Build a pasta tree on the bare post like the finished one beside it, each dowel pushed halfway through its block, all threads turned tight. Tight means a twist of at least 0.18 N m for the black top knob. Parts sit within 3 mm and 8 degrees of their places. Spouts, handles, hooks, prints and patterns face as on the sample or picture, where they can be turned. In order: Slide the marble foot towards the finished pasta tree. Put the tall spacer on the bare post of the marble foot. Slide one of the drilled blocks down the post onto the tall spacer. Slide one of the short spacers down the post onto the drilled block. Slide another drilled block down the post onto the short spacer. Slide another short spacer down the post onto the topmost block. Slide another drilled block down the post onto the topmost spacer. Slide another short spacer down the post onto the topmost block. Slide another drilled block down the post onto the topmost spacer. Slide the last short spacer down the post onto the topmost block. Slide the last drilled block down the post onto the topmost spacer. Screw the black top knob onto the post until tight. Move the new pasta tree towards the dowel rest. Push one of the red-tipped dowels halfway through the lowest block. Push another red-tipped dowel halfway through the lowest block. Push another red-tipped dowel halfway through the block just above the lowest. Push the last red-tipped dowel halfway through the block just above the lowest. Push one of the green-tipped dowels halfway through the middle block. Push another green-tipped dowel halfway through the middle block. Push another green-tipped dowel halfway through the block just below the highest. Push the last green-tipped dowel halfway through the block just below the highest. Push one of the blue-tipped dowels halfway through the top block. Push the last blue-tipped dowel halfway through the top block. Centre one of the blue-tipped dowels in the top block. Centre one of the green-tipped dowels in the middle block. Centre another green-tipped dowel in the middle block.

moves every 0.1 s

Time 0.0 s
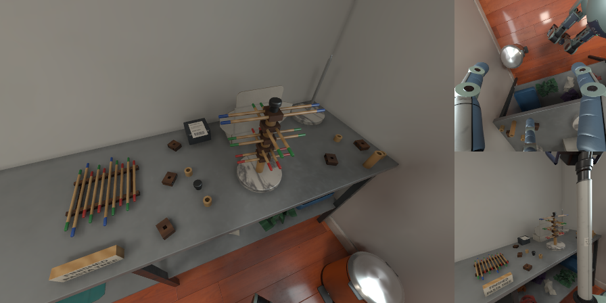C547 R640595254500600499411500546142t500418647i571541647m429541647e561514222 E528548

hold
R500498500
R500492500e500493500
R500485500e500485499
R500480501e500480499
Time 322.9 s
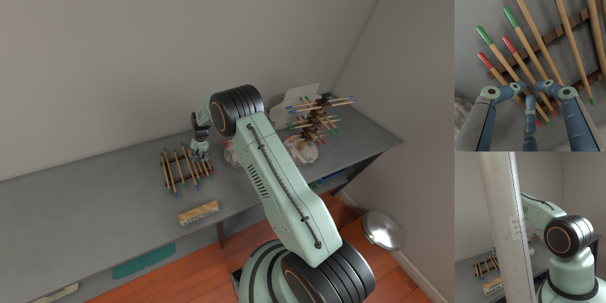C550 R462682385486599493420493560019t500482647i515509647m485509646e504564332 E478550

hold
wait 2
R498506500
R497511499501499500500
R497513499
R498513499500499500500
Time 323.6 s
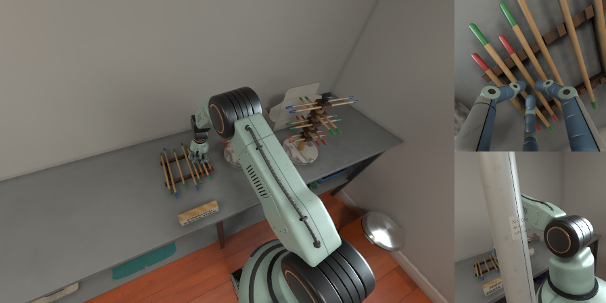C550 R462686385486599494420492559019t500482647i515509647m485509646e503567332 E478550

R498513499
R498511500
R499507500
Rm498499501
Rt500505500m502497501
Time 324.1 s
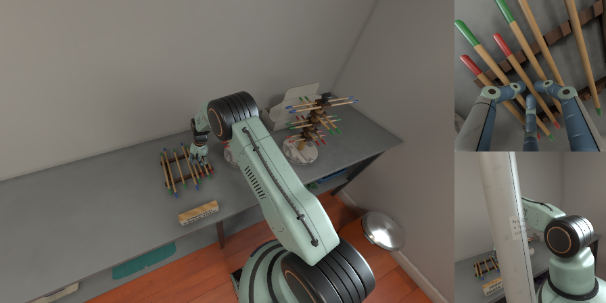C550 R460690385486599494419492559017t500483647i514508646m487509646e502570333 E478550

hold
Rt500505500m503497501
Rt500505500i500501500m504496500
Rt500505500m504496500
Rt500506499m505495499
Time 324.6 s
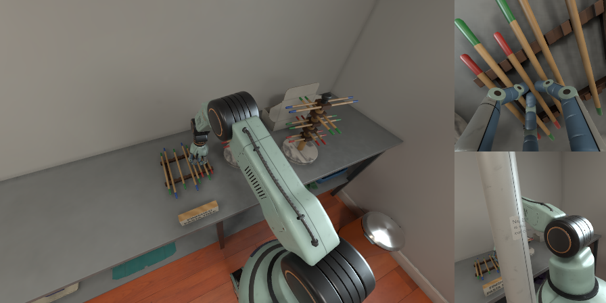C550 R461690385486599494419492558011t500489647i515508646m490507648e502570333 E478550

Rt500507499m506495499
Rt500502499m503497498
Rt500505497i494497498m506495496
Rt500507496i491495496m510494494
Rt500507496m509494494
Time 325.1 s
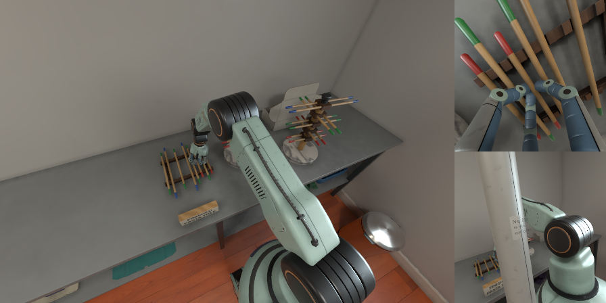C550 R461690385486599494419492558007t500492647i515508646m492505647e502570333 E478550

R500502499m508496495
Rm507498496
hold
Rm507496496
R500497500i492496496
R501488499t500505498i493496497m506497497
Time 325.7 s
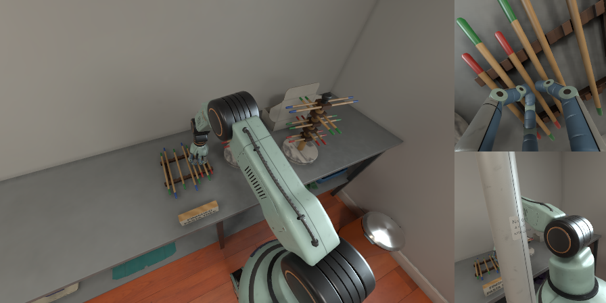C550 R461689385486599494419492559006t500493646i516509646m493503646e502569333 E478550

R504478498t500503499i494497498m504498498
R510472496i495498498m503498498
R520468492501500498500
R530465487501501497500i495497498
R536465483501501497500
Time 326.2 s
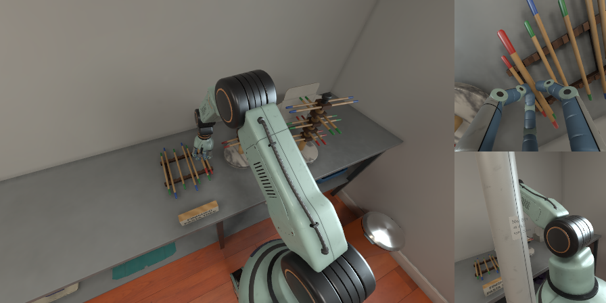C550 R471672381488599496420493559006t500493647i516509647m493503646e508554327 E478550

R541467481501501496500
R543470479501500495500i494496497m504498498
R543473478501501494500
R544476478501501493500
R547477479502501492500
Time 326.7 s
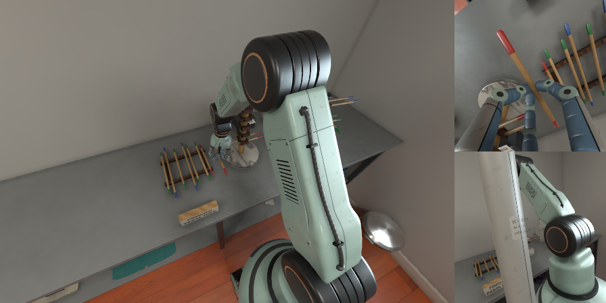C550 R495657370497600499420498560006t500492647i516509647m493503646e520534315 E478550

R549480481502501492500
R551484484502501492500
R552489489502501492500
R554493495502502493500
R547497500502502493500
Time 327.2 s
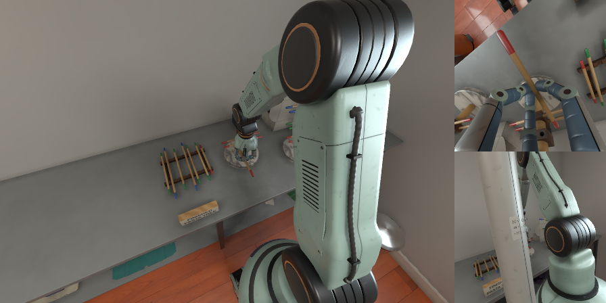C550 R523650364509599504422505562006t500492647i516509647m493503646e531524305 E478550

R535500503502501493500
R520500504502500494500
R509500503i495497498
R504500501
hold
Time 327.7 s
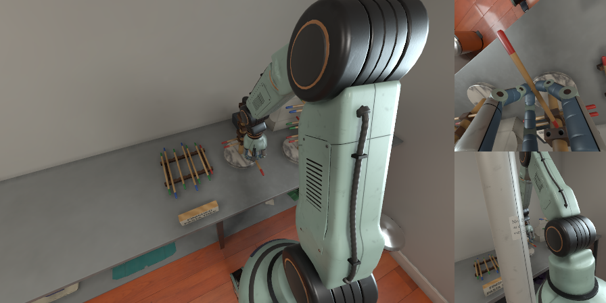C550 R531650365516599506422509563006t500493647i516509647m493503646e534524305 E478550

hold
hold
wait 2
R500500503501499500500
R500499506502496500500
R499498508502495500500
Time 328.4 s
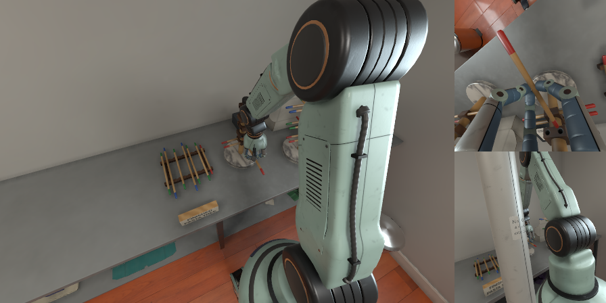C550 R531650366516598508421508560006t500493647i516509647m493503646e534524305 E478550

R498498508501497500500
R497499509
R496500511
R495500512
R495500513
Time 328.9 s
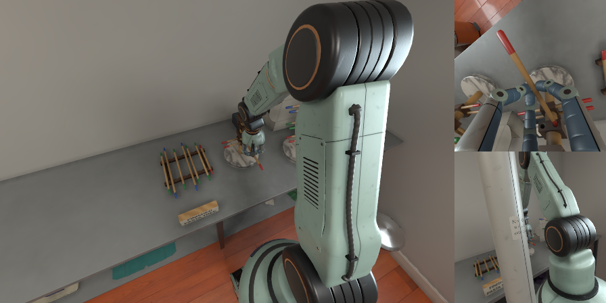C550 R529650372516598509419507558006t500493647i516509647m493503646e533525307 E478550

R496500510
R498500505
hold
hold
hold
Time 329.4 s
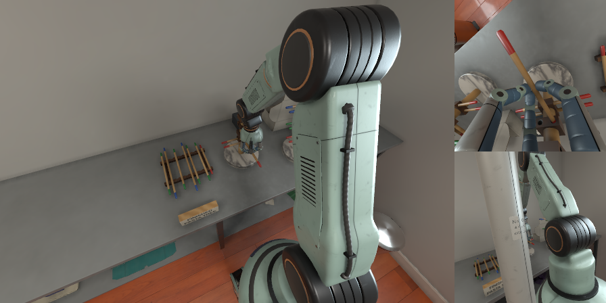C550 R528650375516598509419507558006t500493647i516509647m493503646e532526309 E478550

R499500504
R496500511500499501500
R493501516
R492501518
R494500515501499500500
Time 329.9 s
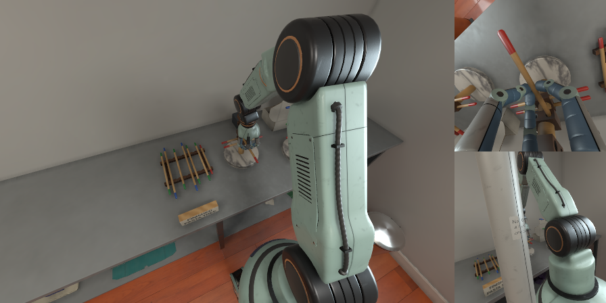C550 R525650381515598509419507558006t500493647i516509647m493503646e531529312 E478550

hold
hold
hold
Rt500501499i497499499m502499499
Rt500501500i499500500m501500500
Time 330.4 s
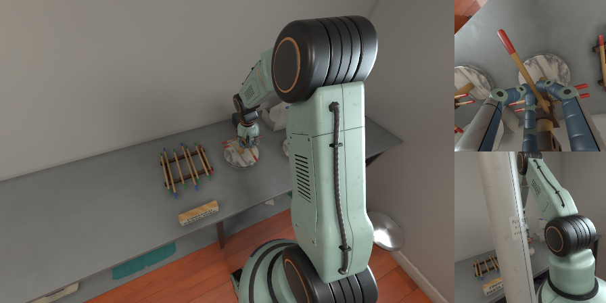C550 R525650382515598510418506557007t500492647i516509647m493503646e531530313 E478550

Rt500498500i502501500m498501500
Rt500496500i504502500m496502500
Rt500490500i506503500m493504500
Rt500492500i504502499m493504500
Ri499499499
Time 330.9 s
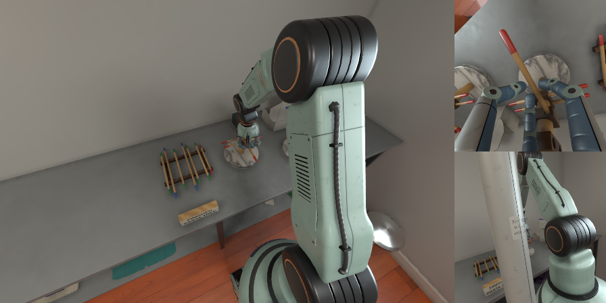C550 R525650382515598510418506557022t500483647i521512647m486507646e531530313 E478550

Ri495497500
Ri495497500m499501500
hold
hold
hold
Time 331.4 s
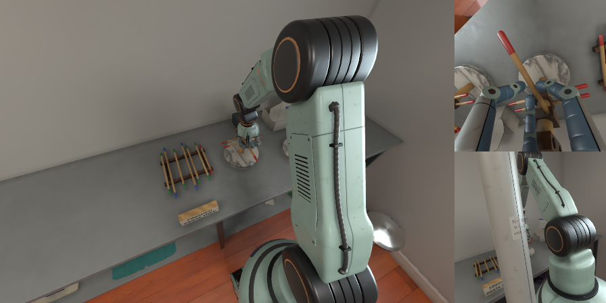C550 R525650382515598510418506557020t500482647i516509647m484509646e531530313 E478550

R500492495500501500500
R501486490500503501500
R504490483501509501500
R507497477501515501500
R507501475501518501500
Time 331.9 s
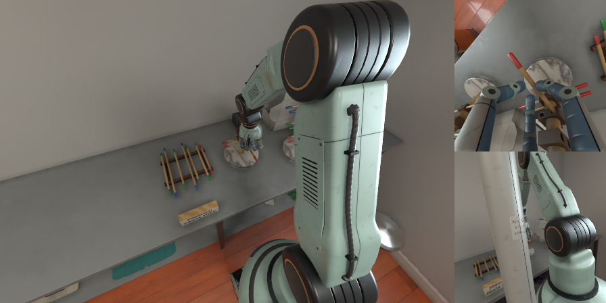C550 R527646374515598509428504570020t500482647i516509647m484509646e532525307 E478550

R508502476501518501500
R508502476501518501500
R508502476501518501500
R508504476501518501500
R508505478501516501500
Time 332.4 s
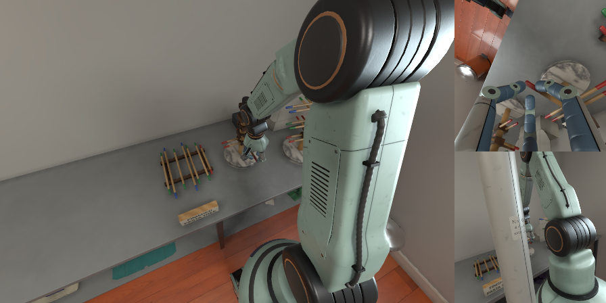C550 R531647361515599507456501590020t500482647i516509647m484509646e534521300 E478550

R506511487501510500500
R503515496500505500500
R499511506
R496503513
R493499518
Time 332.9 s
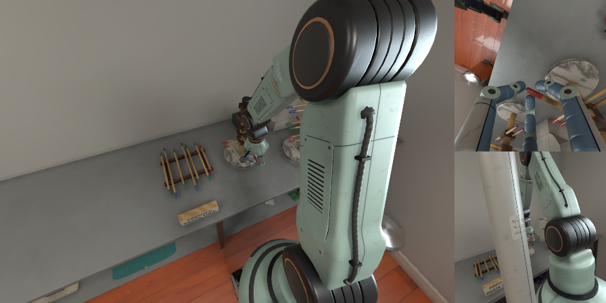C550 R531652362516599506462500593020t500482647i516509647m484509646e534523303 E478550

R491499521
R490499524
R490499526
R490498524
R491497521
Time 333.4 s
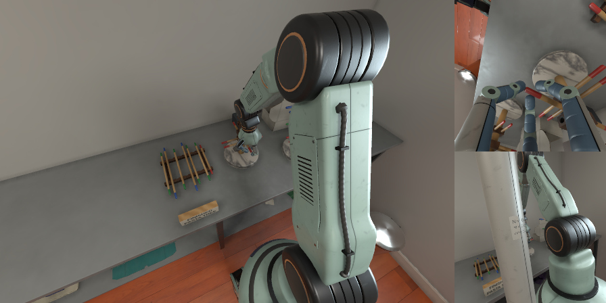C550 R526651375516599506462501593020t500482647i516509647m484509646e531528310 E478550

R494498514
R497500509
R498500504
hold
R500500500
hold
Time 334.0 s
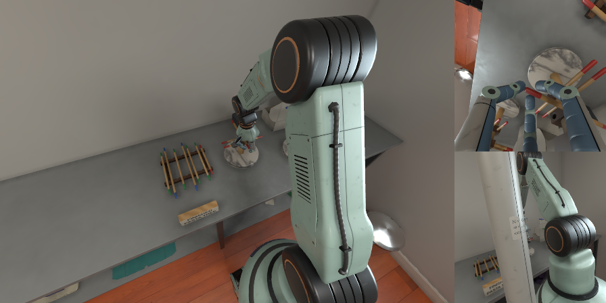C550 R525651378516599506462500593020t500482647i516509647m484509646e530530313 E478550

R500499500t500498500i501501500m498501500
R500494498
R499489497
R499487496
R499487497
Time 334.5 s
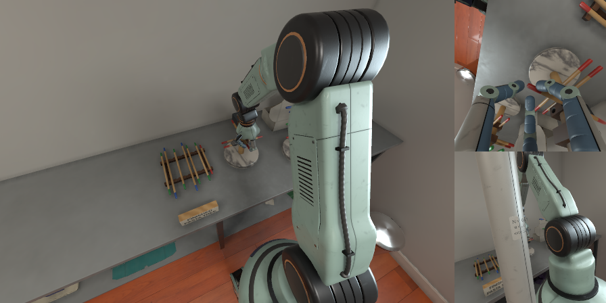C550 R524646377516599506462500593023t500480647i517510647m483510646e531528310 E478550

R499492498
hold
hold
hold
Rt500497501i503502501m497502501
Rt500482505i516509505m485509505
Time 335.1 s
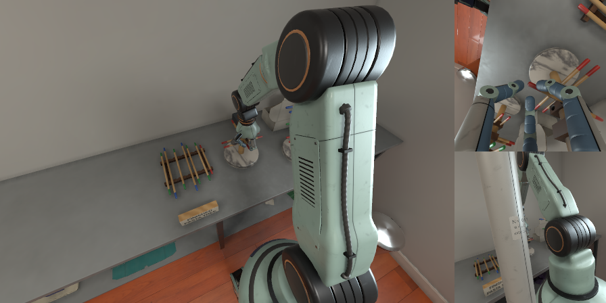C550 R524645377516599506462500593028t500478648i519511647m481511647e531527309 E478550

Rt500461505i535520505m466520505
Rt500450500i545526500m455526500
Rt500459495i538522495m461522495
Rt500476494
Rt500489496
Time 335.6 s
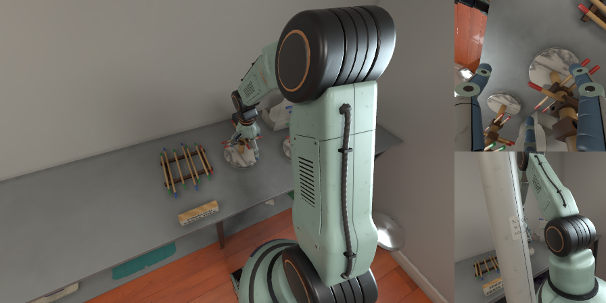C550 R524645377516599506462500593142t500420647i569540648m431539647e531527309 E478550

hold
Rt500498500
Rm500501500
Rt500501500
R499499495500498501500t500513500i490494500m511494500
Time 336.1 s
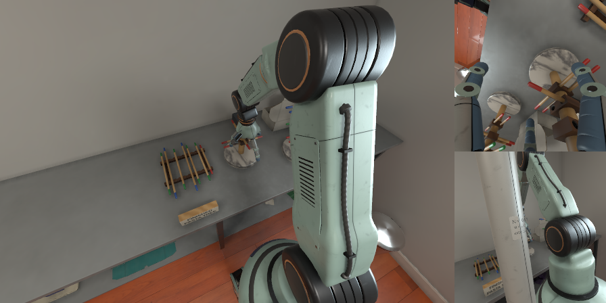C550 R524645377516599506462500592142t500419647i570540647m430541647e531527309 E478550

R497497486499494501500
R494493476497489501500t500511499i491495499m509495499
R490489467496485502500t500507499i492495499m509495499
R486487462496483503500t500506500i491495500m510494500
R483486462496483504500t500505500i490494500m511494500
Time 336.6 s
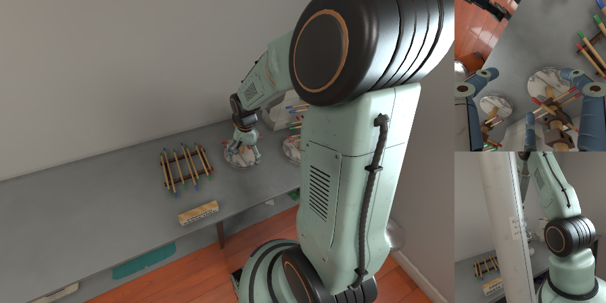C550 R519640361511599505441503580109t500435646i553531647m448530646e532520298 E478550

R480487466496483503500t500506500i490494500m511494500
R477489472497482503500t500507500i490494500m511494500
R475494480497482504500t500508500i490494500m511494499
R475500487497483504500t500509500i490494496m510494494
R474508495497483504500t500509500i490494492m510494490
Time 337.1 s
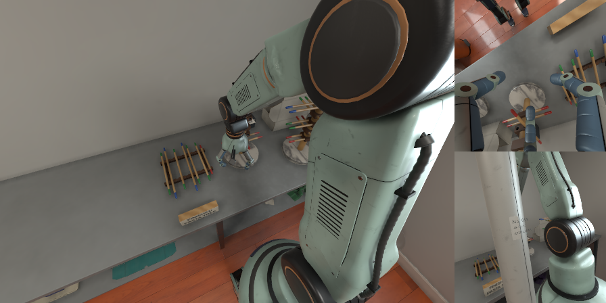C550 R506637349503600502417502556075t500447646i537521644m465521643e532516289 E478550

R474514502497483504500t500509500i488493487m511493488
R474520507498483504500t500512495i489494490m510494492
R473525512499482504500t500512492i490495494m510494496
R472528515499482505500t500512489i491495498m508495499
R471529518499483505500t500512491i495497499m505497499
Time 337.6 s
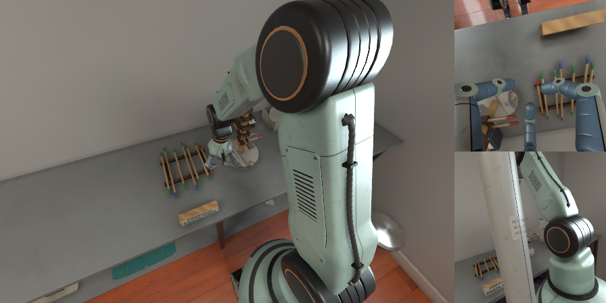C550 R491649354496600498403497526039t500466637i521513633m479512633e524523300 E478550

R470531521500483505500t500509494i495497499m505497499
R470531523500483505500t500507498i496497500m504498500
R471531525500483505500t500505499i496498500
R475531529501483505500t500504500
R481531532502483505500t500507500
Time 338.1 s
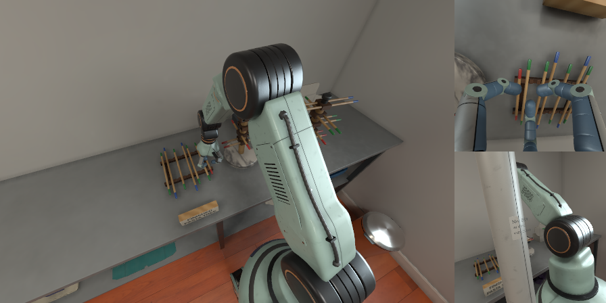C550 R475666368489599494401489494025t500477633i516510633m484510633e513539317 E478550

R486531535502483505500t500503499i498499498m502499498
R491531537501483505500t500504500i500499500m501500500
R495530538502483506500t500501499i498498499m503498499
R498526533502485505500t500499501i501500501m499500501
R500519525502490504500t500501501i500501501
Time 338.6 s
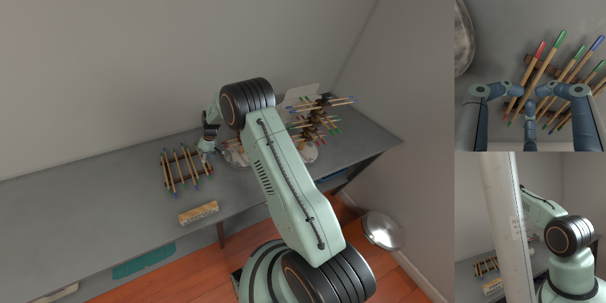C550 R471682386482598491409480464020t500480633i515509632m485509632e510560332 E478550

R500511516501494503500i501501501
R501505507501497501500t500501500
R501502503
R500500501
hold
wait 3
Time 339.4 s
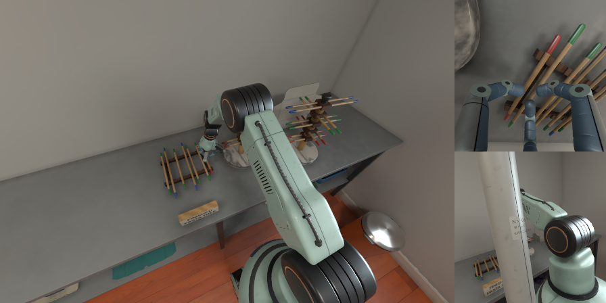C550 R471684389481598492410479461021t500481633i516509633m484509633e510565335 E478550

R499506499
R497512498
R497514498
R497513499
R498512499
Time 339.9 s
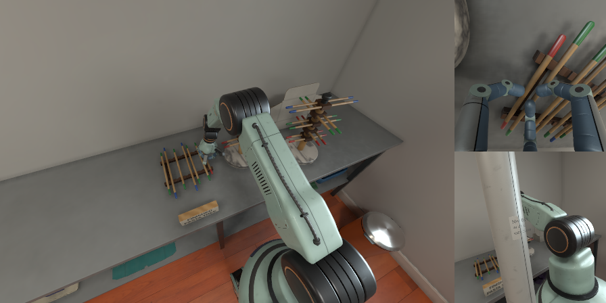C550 R470689389481598492410479461021t500481633i516509633m484509633e509569336 E478550

R498511499
hold
R499502500
Rt500505500i496498500m505498500
hold
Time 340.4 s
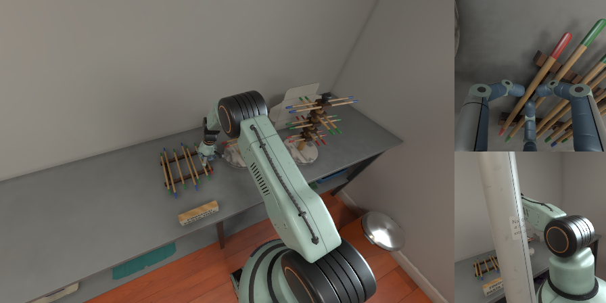C550 R469692388481598492410479461019t500482633i515509633m485509633e508571337 E478550

Rt500505500i496498500m505497500
Rt500499500i495497500m505497500
Rt500499499m505497499
Ri495497499m505496499
Ri495497499m505496499
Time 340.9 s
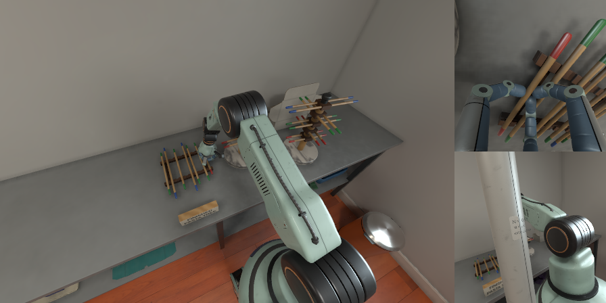C550 R469692388481598492410479461009t500483633i509506633m492506633e508571337 E478550

Ri495497500m504496500
Ri496497500
Rt500502499i499498498m502498498
Rt500505497i496497495m505496495
Rt500506497i495496495m506496494
